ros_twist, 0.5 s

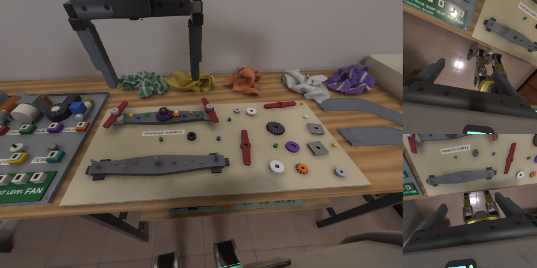R 341 19 1153, 0 0 -100, 0 -100 0, 110. L 239 346 1162, 3 -7 -100, 5 -100 8, 110. Base. Head -10 49. Camera 116 -13 1268, 64 -11 -76, -17 -99 0

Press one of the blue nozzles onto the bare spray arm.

right_twist: {linear: {x: 0.000, y: 0.000, z: 0.000}, angular: {x: 0.00, y: 0.00, z: 0.00}}
right_gripper: {position: 0.110}
left_twist: {linear: {x: 0.079, y: 0.045, z: -0.083}, angular: {x: -0.38, y: -0.04, z: 0.19}}
left_gripper: {position: 0.110}
cmd_vel: {linear: {x: 0.000, y: 0.000}, angular: {z: 0.000}}
head: {pan: 0.00, tilt: 0.00}
